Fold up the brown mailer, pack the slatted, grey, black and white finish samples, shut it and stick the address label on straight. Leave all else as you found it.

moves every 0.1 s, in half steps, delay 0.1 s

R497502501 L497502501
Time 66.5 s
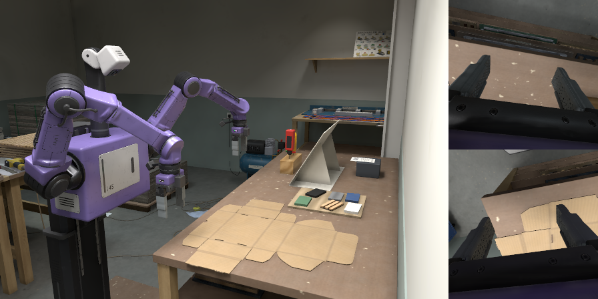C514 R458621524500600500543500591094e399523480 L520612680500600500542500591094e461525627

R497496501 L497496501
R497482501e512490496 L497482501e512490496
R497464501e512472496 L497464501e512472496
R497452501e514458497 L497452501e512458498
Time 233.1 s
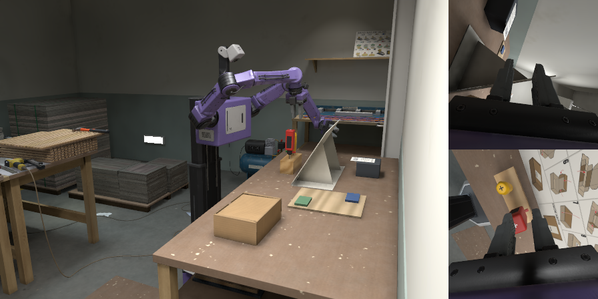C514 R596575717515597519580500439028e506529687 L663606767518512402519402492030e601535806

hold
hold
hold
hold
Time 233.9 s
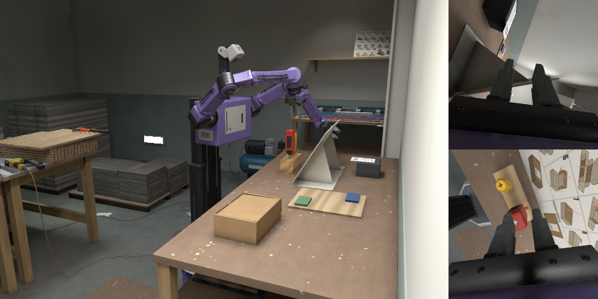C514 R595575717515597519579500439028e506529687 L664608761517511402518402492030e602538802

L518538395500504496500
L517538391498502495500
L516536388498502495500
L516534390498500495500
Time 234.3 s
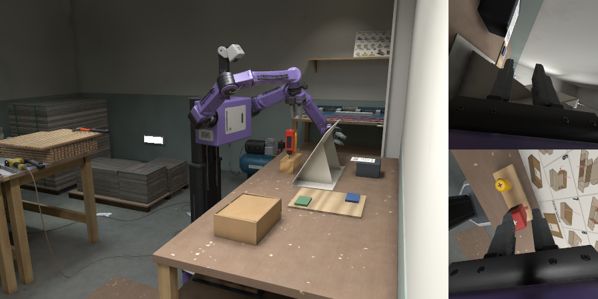C514 R596575717515597519579500439028e506529687 L667614742515509402515401493030e603547794

L513530402498500495500
L510524420
L505516450499498497500
hold
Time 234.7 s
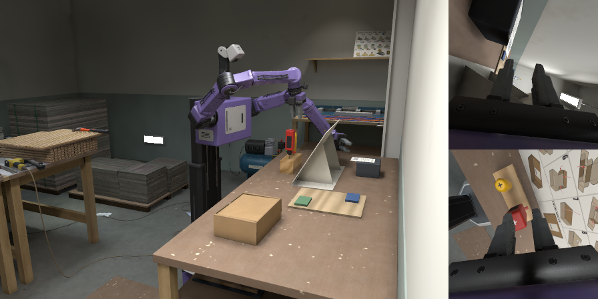C514 R596575717515597519579500439028e506529687 L669619727515508401513401494030e603554789

hold
hold
hold
L500514483500504500495
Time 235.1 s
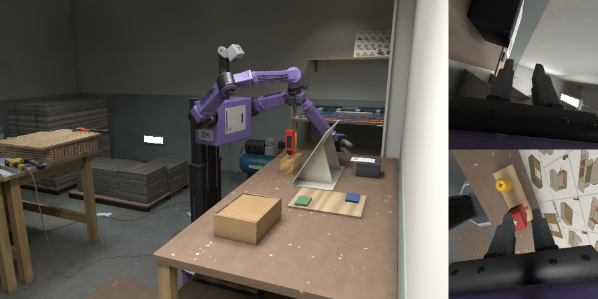C514 R596575717515597519579500439028e506529687 L669619727515508401513401494030e603554788

L503528465500506500500
L504540448500508500500
L506540440500508500500
L506530442
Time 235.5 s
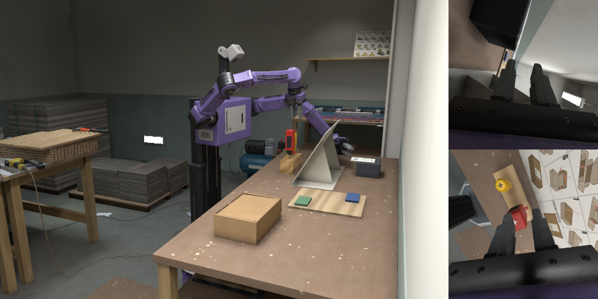C514 R596575717515597519579500439028e506529687 L670624721512508401513401494025e604560787

L506516446
L503504465500500500497
hold
hold
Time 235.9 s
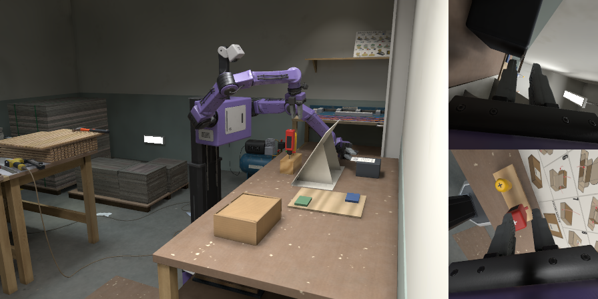C514 R596575717515597519579500439028e506529687 L670627712509508401513401493022e604568785

hold
L500500500500500500495
hold
L500500500500500500495
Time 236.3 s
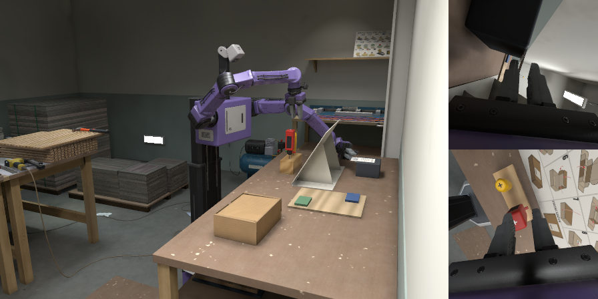C514 R596575717515597519579500439028e506529687 L670627712510508401513401493017e604568785

hold
L500500500500500500497
hold
L500500500500500500497
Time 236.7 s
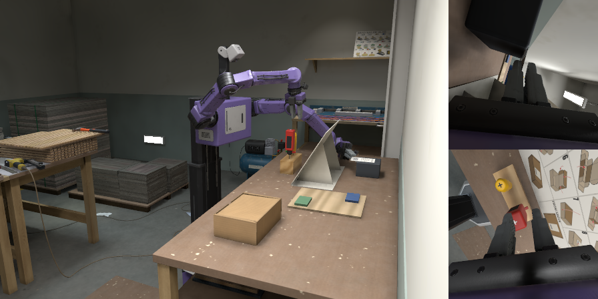C514 R596575717515597519579500439028e506529687 L670627712510508401513401493009e604568785

hold
hold
hold
L503476503501500498500
L507452509
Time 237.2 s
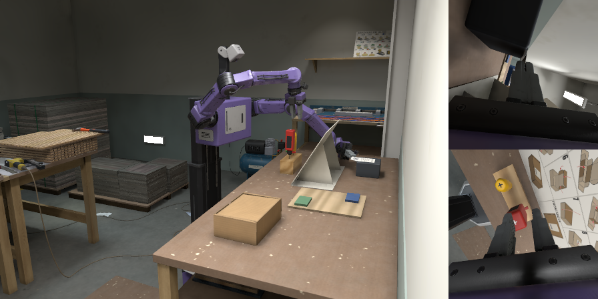C514 R596575717515597519579500439028e506529687 L670627712510508401513401493001e604568785

L512422529499500497500
L514410551
L513418581
L511438603501500503500
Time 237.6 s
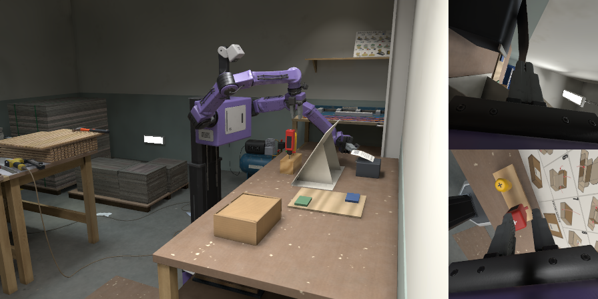C514 R596575717515597519579500439028e506529687 L673614718510507401511401494001e603556787

L507456619
L504466626500500504500
L495472627500500504500
L484476627502502505500
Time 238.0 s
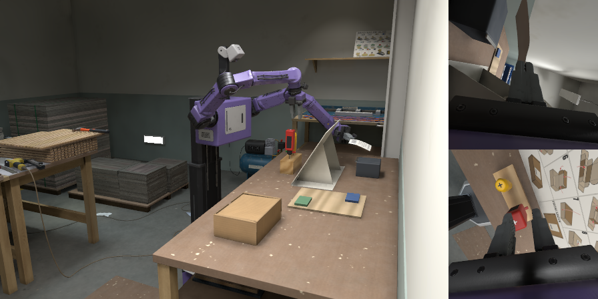C514 R596575717515597519579500439028e506529687 L674607738510508401513401493001e604547795

L470480624
L459482621502502505500
L443486613
L428490605502502505500
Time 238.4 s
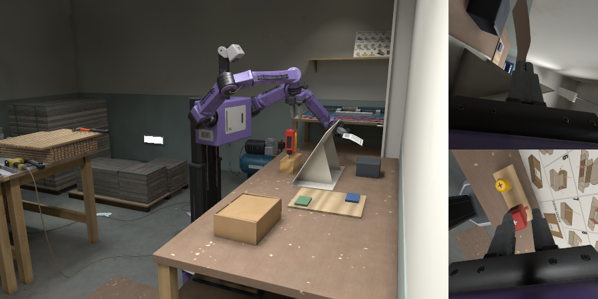C514 R596575717515597519579500439028e506529687 L669603759510510401516402492001e603538805

L411494594
L401496581501502503500
L405498566501502503500
L420500550
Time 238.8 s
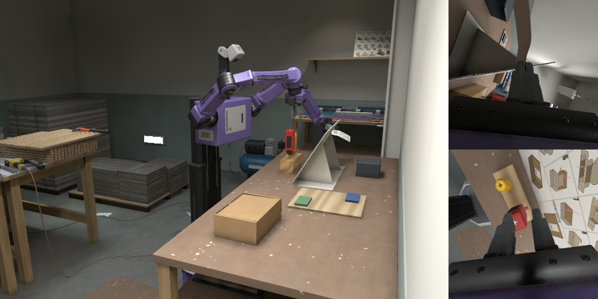C514 R596575717515597519579500439028e506529687 L654602775510511401518402491001e599529815

L449500531
hold
hold
hold
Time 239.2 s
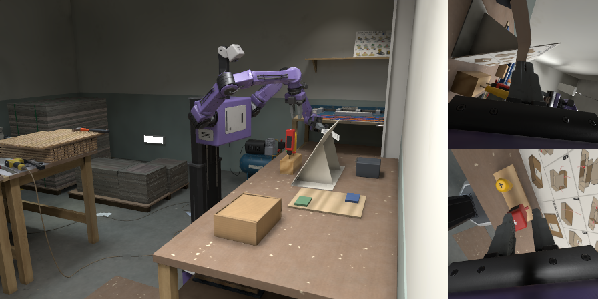C514 R595575717515597519579500439028e506529687 L646602781510512401518402490001e597526818

hold
hold
B500500503
B500500508
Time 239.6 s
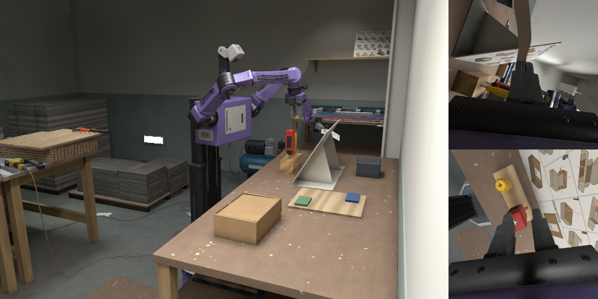C514 R596575717515597519579500439028e506529687 L646602781509512401518402490001e597526818

B500500515
B500500522
R501500503 B500500528
L499500504 B500500534
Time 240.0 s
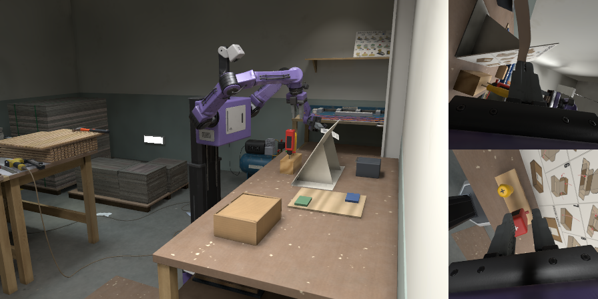C514 R599575722514597520582500443028e512529688 L646602788514512402519402491001e595526824

B500500539
B500500545
R499500502 B500500550
L499500502 B500500555
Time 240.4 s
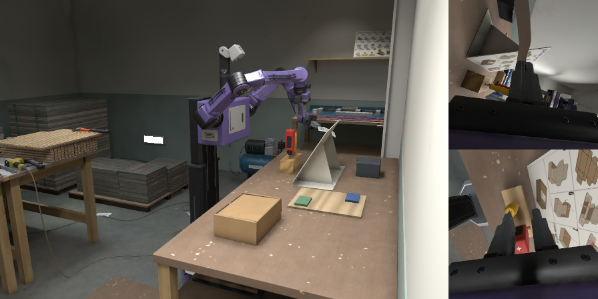C514 R606575735511597522588500453028e525529691 L645602807526512404520402493001e589526838

B500500560
R499498502 L499500502 B500500565
B500500569
L499500502500498500500 B501500572
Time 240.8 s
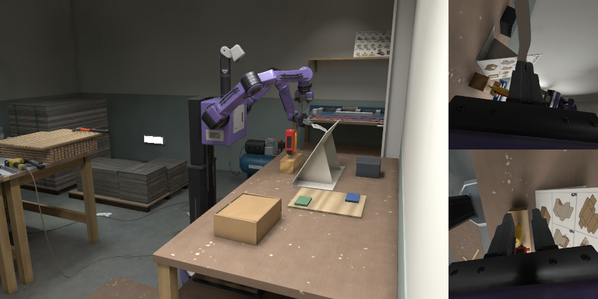C514 R614575757507597523595500470028e542529699 L639602835543512410521402497001e578526855

R499500502 B501500575
B500500579
B500500582
B500500583
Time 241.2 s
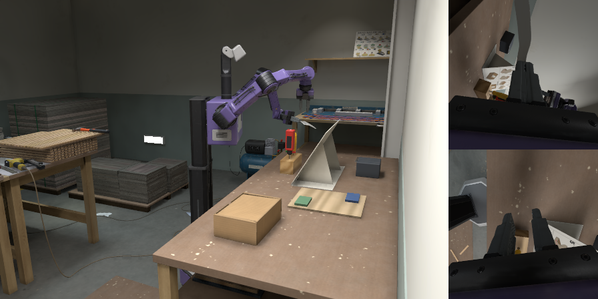C514 R618576785502597524600500492028e561529713 L625602866562512423521402502001e561526873

B500500585
B500500587
B500500588
B500500588
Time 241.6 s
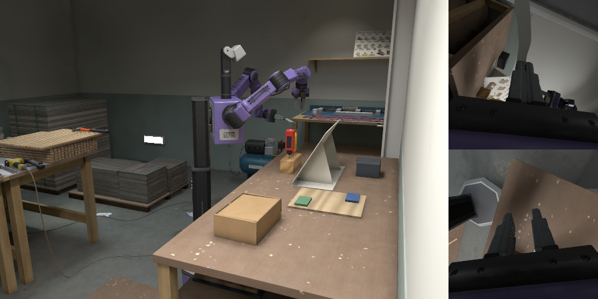C514 R614575817496597524599500517028e578529733 L601602897580512441520402507001e537526887

B500500588
B501500588
B501500587
B500500585
